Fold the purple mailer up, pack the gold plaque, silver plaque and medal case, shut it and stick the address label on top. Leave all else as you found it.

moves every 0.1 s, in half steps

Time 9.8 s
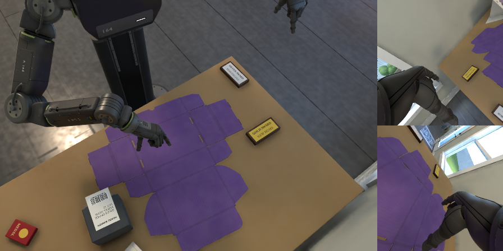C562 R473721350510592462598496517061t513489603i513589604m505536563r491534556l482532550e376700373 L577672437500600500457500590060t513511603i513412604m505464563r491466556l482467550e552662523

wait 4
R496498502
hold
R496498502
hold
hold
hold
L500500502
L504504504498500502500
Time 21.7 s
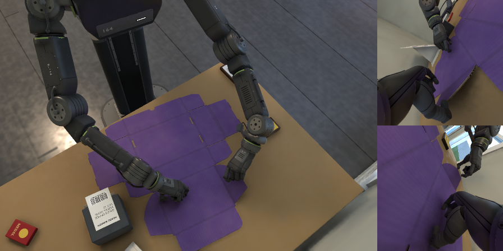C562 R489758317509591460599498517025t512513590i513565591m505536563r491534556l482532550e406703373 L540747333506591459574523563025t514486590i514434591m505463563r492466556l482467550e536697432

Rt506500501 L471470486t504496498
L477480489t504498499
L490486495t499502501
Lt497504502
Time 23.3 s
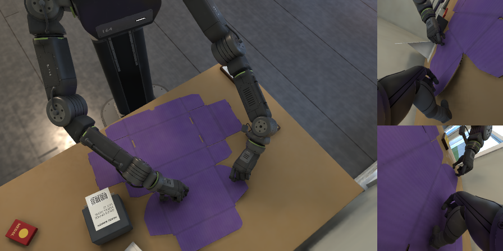C562 R489758317509591460598498517025t512513590i513565592m505536563r491534556l482532550e406703373 L547754335511592462575518564025t514487590i514434591m505463563r492466556l482467550e535696430

Ri500500501
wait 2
Rt505500502i500500501 L498500500
hold
L498504500
L496510498
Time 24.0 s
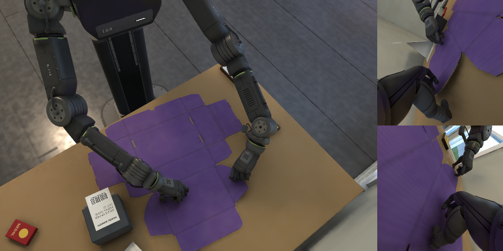C562 R489758317509591460598498517025t512513590i513566591m505536563r491534556l482532550e406703373 L547755335511592463575517564025t514487590i514434591m505463563r492466556l482467550e534696429

L494514498498500498500
L494518498
L496516500
hold
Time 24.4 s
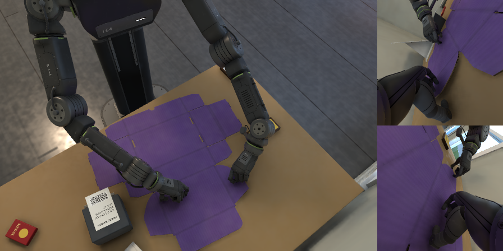C562 R489758317509591460598498517025t512513590i513566591m505536563r491534556l482532550e406703373 L546757335512592462575517564025t514487590i513435591m505463563r492466556l482467550e532696428

hold
hold
L492504496
L486504493
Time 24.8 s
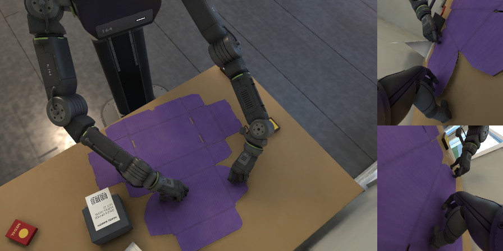C562 R489758317509591460598498517025t512513590i513566591m505536563r491534556l482532550e406703373 L546758335512592462575517564025t513487590i513435591m505463563r492466556l482467550e532696428

L483504491
L483504491i499500501
L486504495
hold
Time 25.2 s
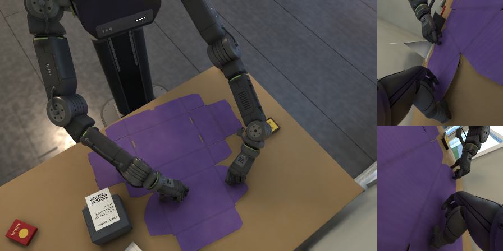C562 R489758317509591460598498517025t512513590i513566591m505536563r491534556l482532550e406703373 L544758333512592462575516564025t512487590i513435592m505463563r492466556l482467550e531696427

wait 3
L496504500
Ri500501501 Li500499500
Lt502500501
hold
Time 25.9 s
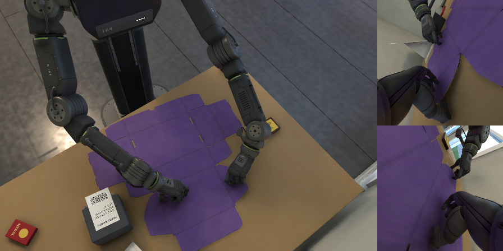C562 R489758317509591460598498517025t512513590i513566591m505536563r491534556l482532550e406703373 L543758333512592462575517564026t512487590i513434592m505463563r492466556l482467550e531697427

L496502500
L496500500t503500500i500500499
L496498500
L498494500t503499500
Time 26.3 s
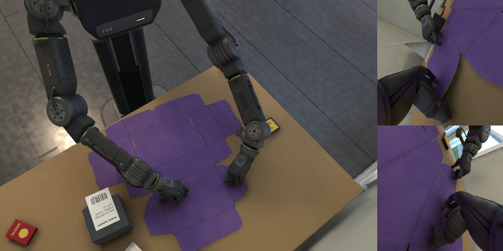C562 R489758317509591460598498517025t512513590i513566591m505536563r491534556l482532550e406703373 L543758333512592462575516564026t514487591i513434591m505463563r492466556l482467550e531697427

L496488498498498504500
L494480498498500508500t499500500i500500501
L492478496498500508500
L490480495498500506500t498500500
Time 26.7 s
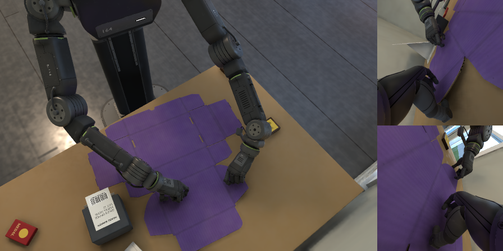C562 R489758317509591460598498517025t512513590i513566591m505536563r491534556l482532550e406703373 L542755333510592461575519564025t515487591i513434591m505463563r492466556l482467550e532697428

Ri500500502 L488482495
L486482495498500502500
L484478493498500504500
L482472493498500506500
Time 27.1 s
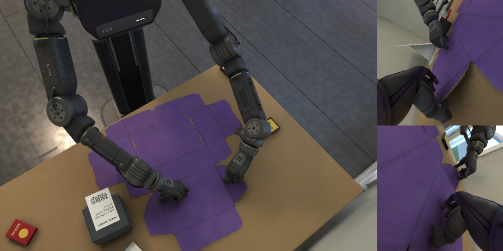C562 R489758317509591460598498517025t512513590i513565591m505536563r491534556l482532550e406703373 L540752332508591460574522564026t513487591i513434592m505463563r492466556l482467550e533698430

L477468491498500506500
L475466488t499499499
L475468488500500504500
Ri500501501 L475472488
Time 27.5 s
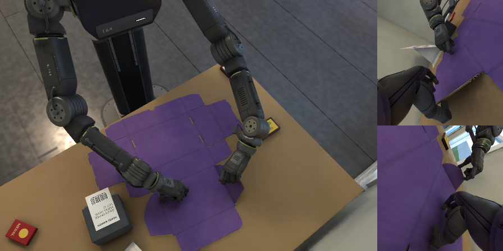C562 R489758317509591460598498517025t512513590i513565592m505536563r491534556l482532550e406703373 L536746330506591459574524563026t513487591i513434592m505463563r492466556l482467550e534698431

L481482491t500499499
Lt501499499
hold
hold
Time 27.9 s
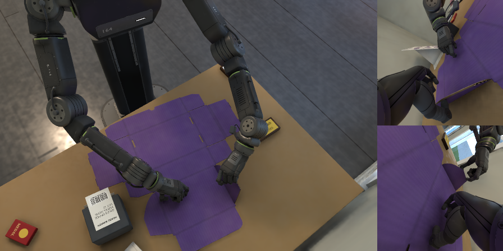C562 R489758317509591460598498517025t512513590i513565591m505536563r491534556l482532550e406703373 L534744329505591459573525563026t514487590i513434592m505463563r492466556l482467550e534698431

hold
L506488504
L513476509498500502500
L521468511t501499499
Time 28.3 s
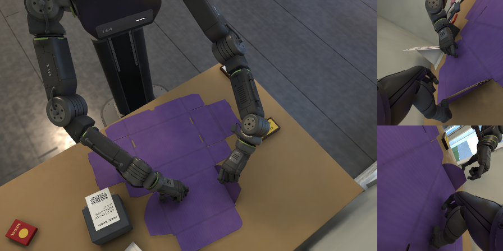C562 R489758317509591460598498517025t512513590i513566591m505536563r491534556l482532550e406703373 L535742330504591458573526563025t514487590i513434592m505463563r492466556l482467550e535697431

L525468512498500502500
L533480512494496500500t500500501
L539494514488492499500
L541508517482488499500t499501501
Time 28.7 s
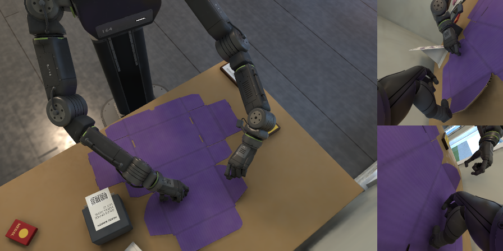C562 R489758317509591460598498517025t512513590i513566591m505536563r491534556l482532550e406703373 L541738332505589454571529564025t514486591i513434592m505463563r492466556l482467550e538698435

Rt505500503 L543510515482486497500
L529508510488490497500
hold
L504502500498498500500
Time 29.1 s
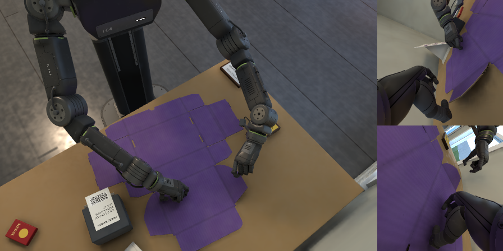C562 R489758317509591460599498517025t512514590i513566591m505536563r491534556l482532550e406703373 L546739334509585449568532566025t514487591i513434592m505463563r492466556l482467550e540700440

hold
hold
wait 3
L498502496
hold
